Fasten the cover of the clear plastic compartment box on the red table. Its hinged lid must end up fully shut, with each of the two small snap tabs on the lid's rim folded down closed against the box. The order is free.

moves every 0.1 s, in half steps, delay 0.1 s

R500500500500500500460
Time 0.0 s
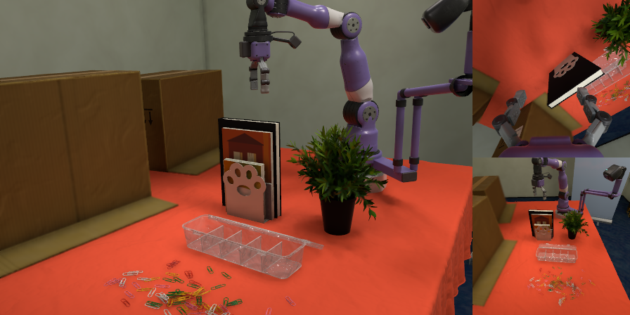C515 R513530518500600500522500402082

R494498492499506502460
R487494478496516507460
R478494465493528511460
R471494455493540513466
R469498446489548510500
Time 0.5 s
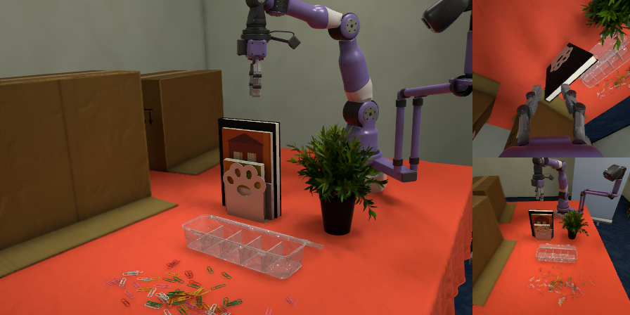C515 R510529512494600497506498400041

R466504439485556509500
R466514435486566507500
R466524433485572502500
R471534438486572498500
R477544446489570493500
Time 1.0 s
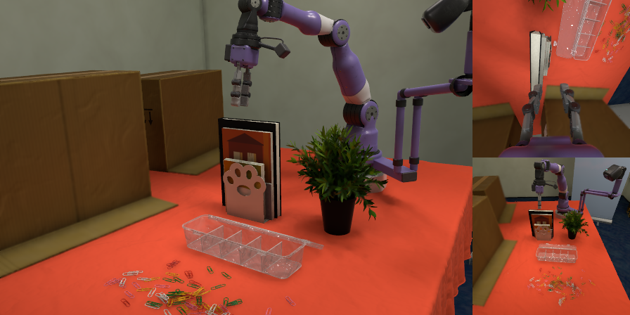C515 R500534494486599491443485419032

R481548454492566490500
R485550463496560491500
R491552471499554489500
R492554475499552489500
R494570476501562488500
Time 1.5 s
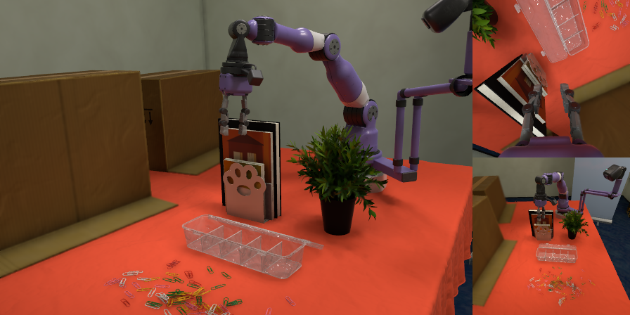C515 R497548485491600495409490459032

R498590475504574485500
R504600478508576484500
R506600485512574485500
R508594492514570487500
R509584496515562491500
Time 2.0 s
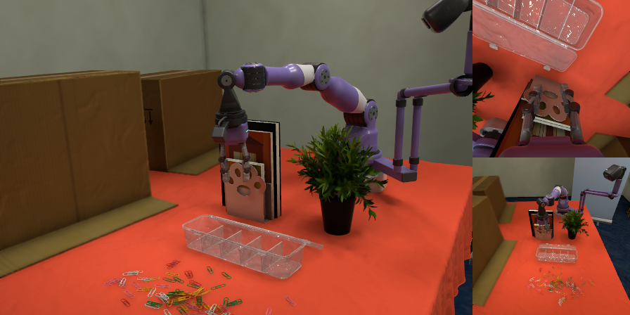C515 R498576480507600506406505534032

R511570499514552493500
R510554501512540495500
R506532502509524498500
hold
R501500498500502500500
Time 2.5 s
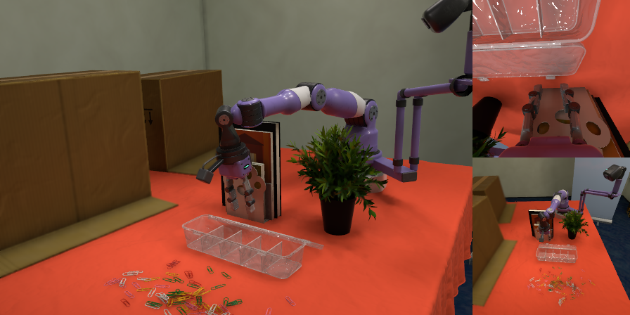C515 R500589480513598512422503562032

hold
hold
R496500499499498496500
R496500499501498490500
R500500500503498488500
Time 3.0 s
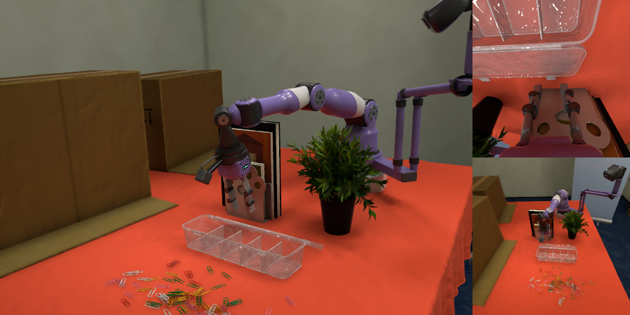C515 R499589479516598512421505562032

R500498500506500493500
R498506501501500502500
R498514501493500513500
R499512502493500513500
hold
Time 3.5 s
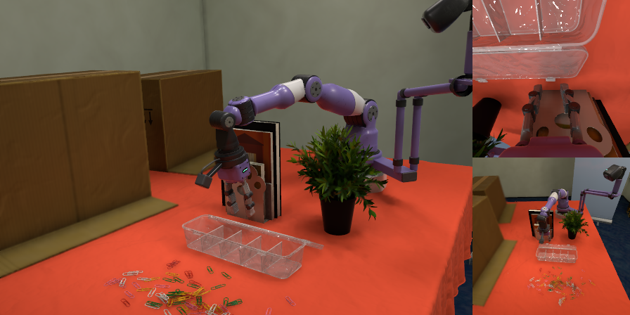C515 R500591480514598511421504561032

hold
R504506501504502499500
R508514500507502498500
R508522500509500498500
R507528504508498500500
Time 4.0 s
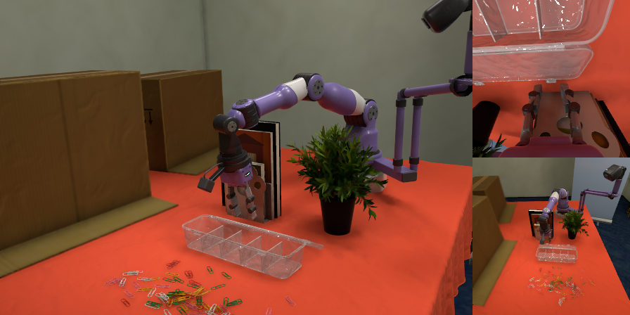C515 R501593480514598515422502562032

R505528503
R503522503502500499500
hold
R500504500500500500500
hold
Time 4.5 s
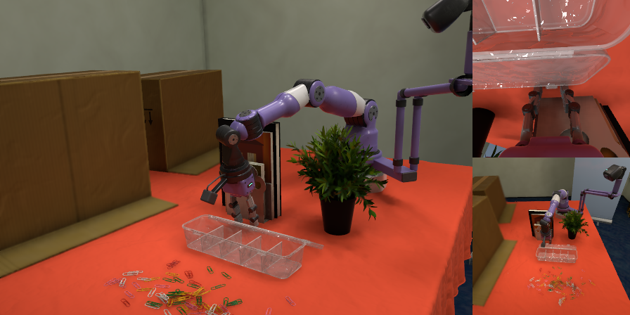C515 R502598481514597518421500562032

hold
R500502500
R500500500500500500490
R500500500500500500490
R500500500500500500488
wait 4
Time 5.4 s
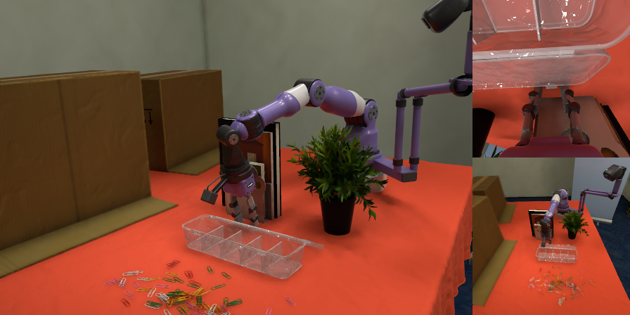C515 R502598481514597518421500562031

hold
R500500500
R499494502
R501484502499500498500
R503470503
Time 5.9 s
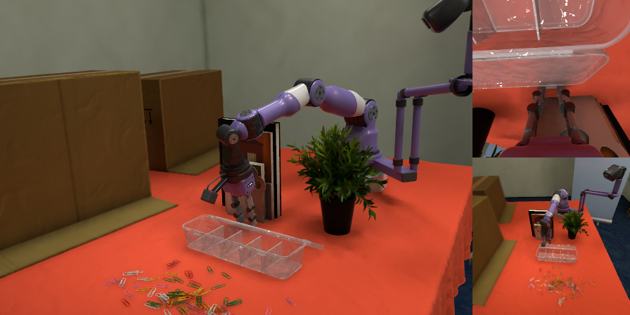C515 R502597481514597518421500562021

R503460505498500499500
R501452502495500503500
R502448501494500507500
R499450498494500509500
R494452492492500508500
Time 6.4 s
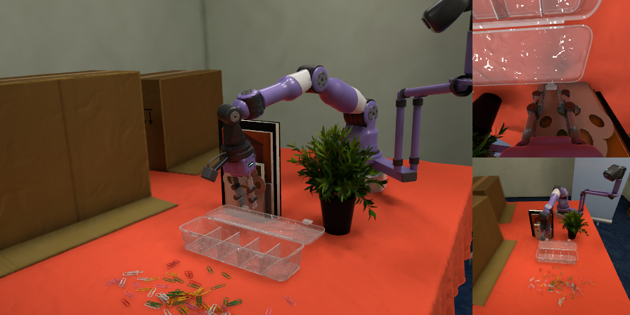C515 R502584481511598514421501561021

R492454490490500508500
R489456487489500510500
R486458484489500510500
R484462481487500509500
R483466479489500510500
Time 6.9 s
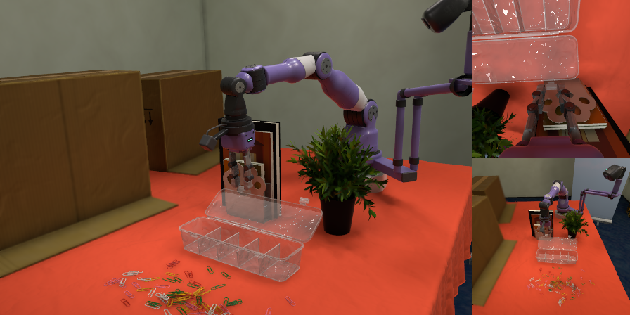C515 R499572477503600504421500561021

R481468476489500511500
R480472474489500511500
R479474472489500511500
R477480471488500513500
R475484469488500515500
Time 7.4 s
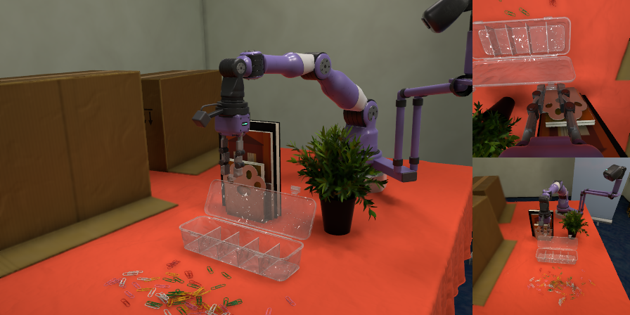C515 R494564470492599493421498562021

R475490469488500513500
R475496469488500513500
R474504466486498515500
R474506466486498515500
R483506479
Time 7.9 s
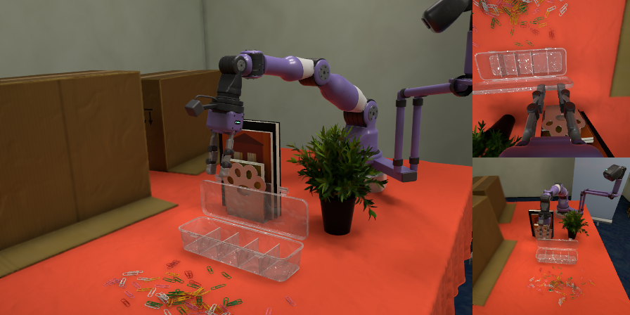C515 R488562462480596482421495561021

hold
hold
hold
R490510489494500507500
R479520476489498511500
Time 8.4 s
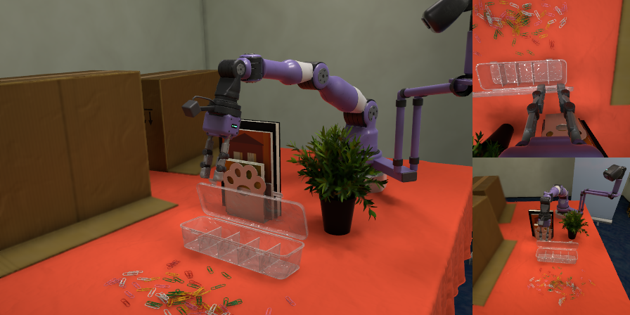C515 R485563459476595478421495561021

R474528466486496515500
R469536461483496516500
R471546461484496514500
R475552469484496512500
R481554478487496511500
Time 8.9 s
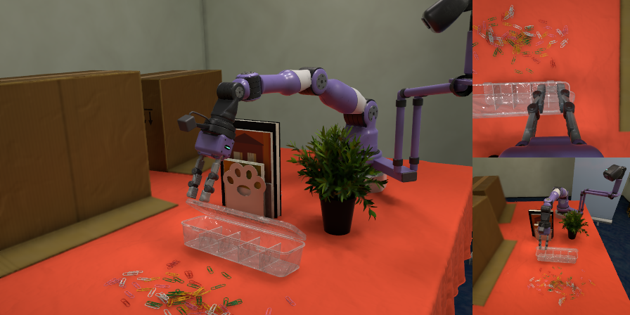C515 R479572450466588466420493560020

R486552484488496507500
R492534492
R498512499498498501500
R500502500
hold
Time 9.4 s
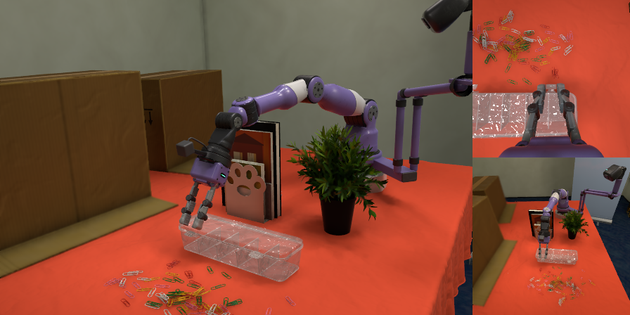C515 R476582447463583458419493558020

hold
hold
R507498481506510500508
R516496465512520501500
R518504470510518501500
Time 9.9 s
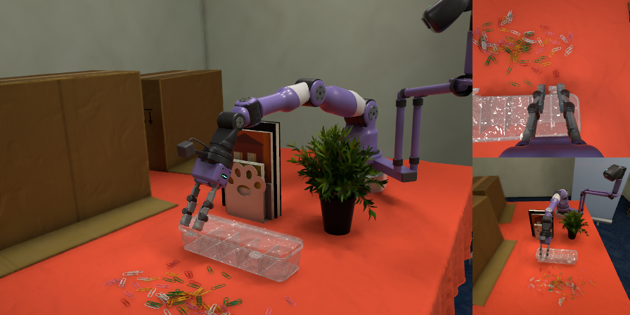C515 R476582444461584462422491562020

R510518486504508499500
R503524497502502499500
R502520501
R501516502
R501514502502500499500
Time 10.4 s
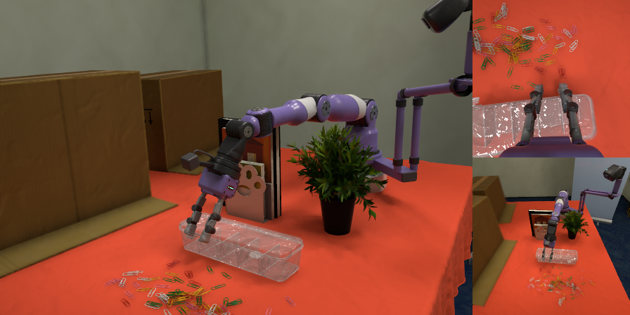C515 R479586441459585468426489566028

R502506501500500500500
R501496496497500503500
R513484483497494503500
R534474466498484499500
R553472450499474498500
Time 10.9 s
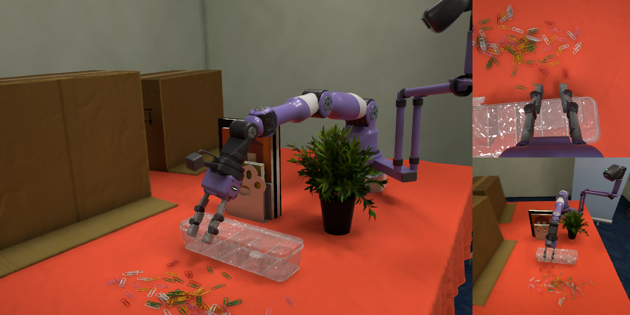C515 R482584438460585465422489562028

R565474441497470497500
R567482441497470497500
R563494449499472498500
R545500464501480498500
R519500484
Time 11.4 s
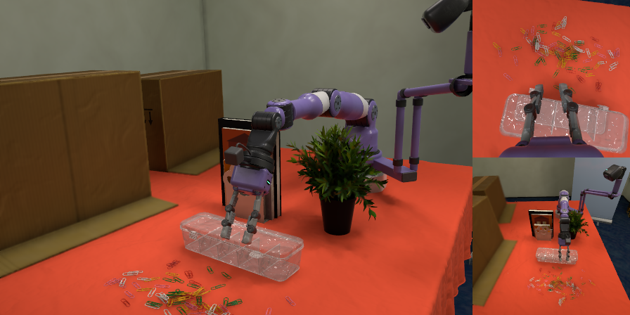C515 R498581424471585455409491541028

hold
hold
hold
hold
R499514502
R501524504
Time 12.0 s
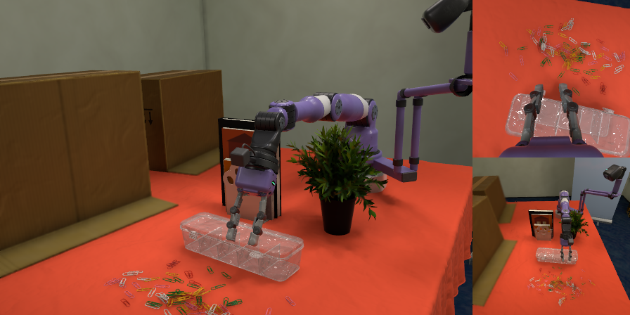C515 R499581423472585455409492540028

R501522502501500498500
R501518502
R501514502
R501510502
R500500500498500501500
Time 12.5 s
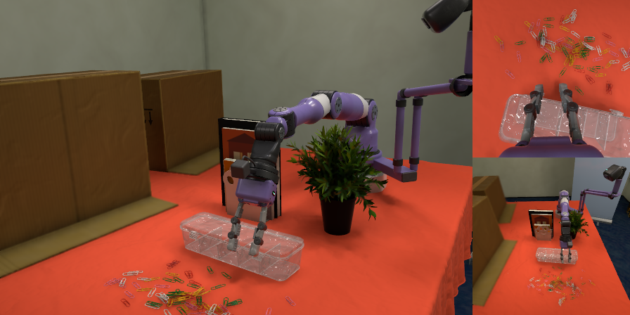C515 R500586424473585455409492540028

R497484495495500503540
R495462495494500507540
R499442498492500506540
R505424505495502505540
R510418511499502504540
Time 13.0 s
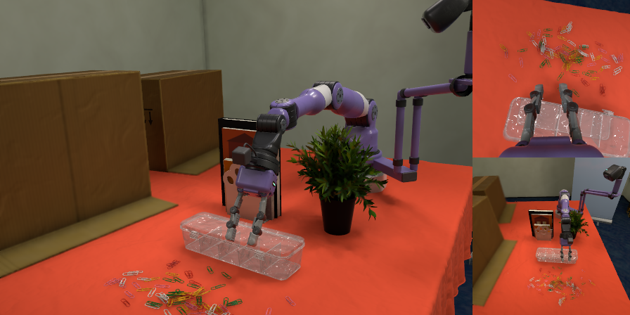C515 R499579423470582451409491540028

R511430513499500502540
R509448513500500500521
R504472507
R502492501
hold
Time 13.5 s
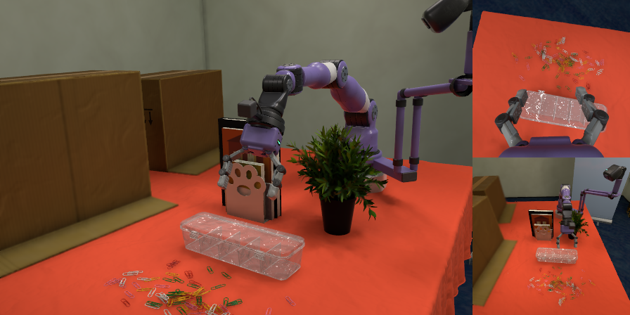C515 R502562426468581450409490541082

hold
hold
hold
hold
hold
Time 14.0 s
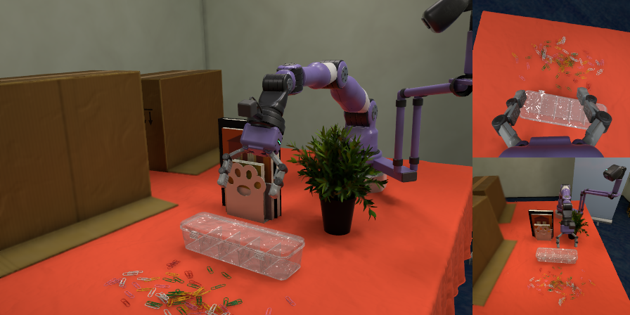C515 R502562426468581451409490541082

hold
hold
hold
hold
hold
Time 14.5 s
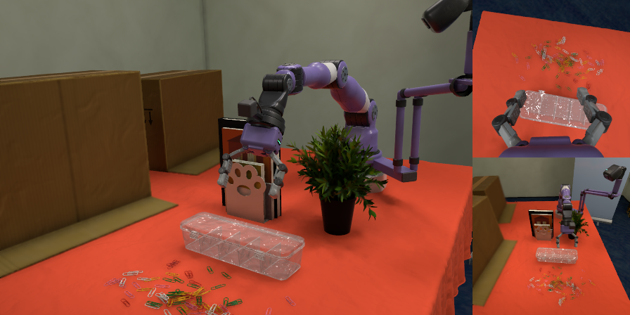C515 R502562426468581451409490541082

done
